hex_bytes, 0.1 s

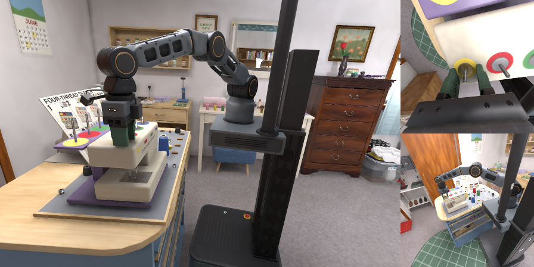R -193 190 480, 0 100 0, 4 0 100, 36. Base. Camera 406, 2 33 94, 100 -5 0

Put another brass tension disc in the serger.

7FF8017858008008008E4800800800
